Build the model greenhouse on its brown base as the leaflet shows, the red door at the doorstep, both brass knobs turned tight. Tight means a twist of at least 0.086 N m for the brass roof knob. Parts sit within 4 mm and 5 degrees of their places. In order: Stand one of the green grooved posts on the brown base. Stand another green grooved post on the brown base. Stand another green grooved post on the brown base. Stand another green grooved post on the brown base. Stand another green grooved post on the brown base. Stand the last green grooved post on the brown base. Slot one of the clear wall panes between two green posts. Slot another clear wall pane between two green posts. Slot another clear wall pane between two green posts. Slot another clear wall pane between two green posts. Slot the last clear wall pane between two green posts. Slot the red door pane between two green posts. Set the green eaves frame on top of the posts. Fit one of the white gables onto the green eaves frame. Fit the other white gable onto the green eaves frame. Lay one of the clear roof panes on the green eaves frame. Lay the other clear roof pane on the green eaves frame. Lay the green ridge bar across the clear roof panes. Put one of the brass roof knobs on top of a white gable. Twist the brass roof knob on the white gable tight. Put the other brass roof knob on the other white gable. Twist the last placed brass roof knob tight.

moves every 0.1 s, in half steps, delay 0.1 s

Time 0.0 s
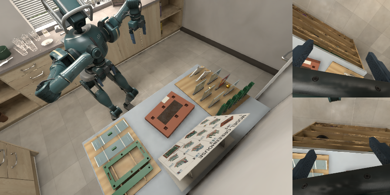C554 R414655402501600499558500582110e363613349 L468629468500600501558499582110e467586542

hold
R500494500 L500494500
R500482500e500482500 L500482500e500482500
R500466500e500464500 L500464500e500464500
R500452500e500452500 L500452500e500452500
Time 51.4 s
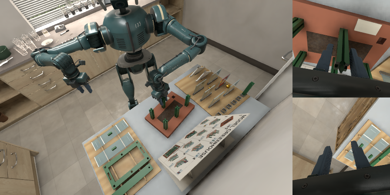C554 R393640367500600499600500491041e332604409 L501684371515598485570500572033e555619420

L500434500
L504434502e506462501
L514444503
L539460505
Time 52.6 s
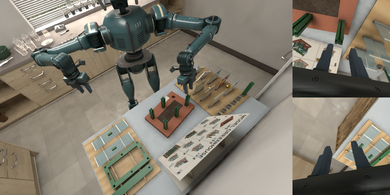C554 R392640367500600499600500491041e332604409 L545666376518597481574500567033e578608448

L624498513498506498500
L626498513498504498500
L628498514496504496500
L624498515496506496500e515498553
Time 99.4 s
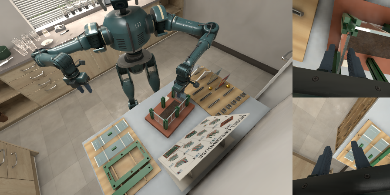C554 R393640367500600499600500491041e332604409 L528682383500600500430500428026e574614441

L509428505500496500500
L524440516500486500500
L547460530500472500500
L572478546502458500500
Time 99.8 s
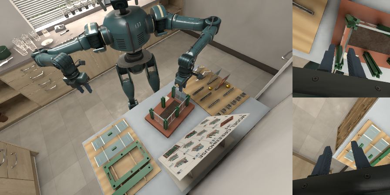C554 R392640367500600499600500491041e332604409 L533670386500600499438499422026e577608447

L592494558502448500500
L598506563500444500500
L600514563500442500500
L602518565500440500500
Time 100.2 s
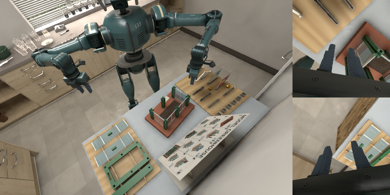C554 R393640367500600499600500491041e332604409 L553670398500600500473500404026e584609467

L604520567500438500500
L604520567502438500500
L606520567502438500500
L602520565500442500500
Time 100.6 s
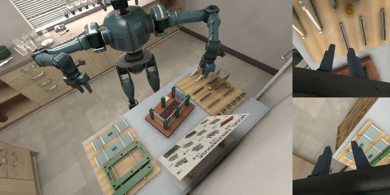C554 R393640367500600499600500491041e332604409 L575674412500600500518500402026e585611486

L596520562500444500500
L583518555500452500500
L564514540500462500500
L545510530500474498500
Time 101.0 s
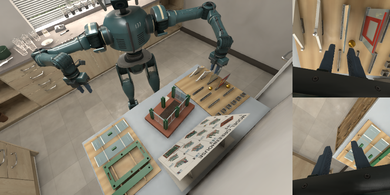C554 R393640367500600499600500491041e332604409 L591677422499600500548500412026e584610495

L526504518500484498500
L513502507
hold
hold
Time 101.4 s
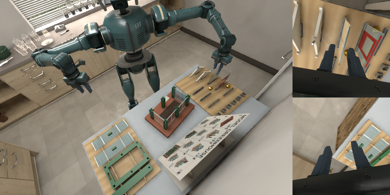C554 R392640367500600499600500491041e332604409 L596678425500600500557500418026e583610498

hold
L498518500
L500538500
L500554500
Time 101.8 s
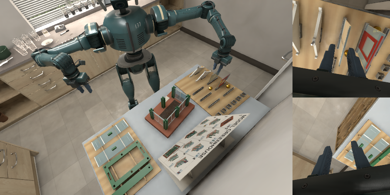C554 R392640367500600499600500491041e332604409 L596682425500600500557500418026e583610498

L500556500
L500548500
L502534498500500500474
L500520500
